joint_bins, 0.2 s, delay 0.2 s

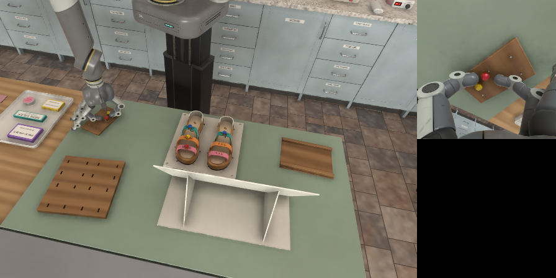R joints 8 59 -6 128 -35 -10 64, 395 -87 20, 0 0 -100, 82 -57 0, 29, tips 0 -27 158, 30 124 157, 0 25 160, -30 122 159. Torso joints 958. Base. Camera 919 665 847, -59 -30 -75, -51 86 6

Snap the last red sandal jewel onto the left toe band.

128 128 128 128 128 128 128 34 128 132 128 128 128 128 128 125 129 128 128 128 128 128 128 128
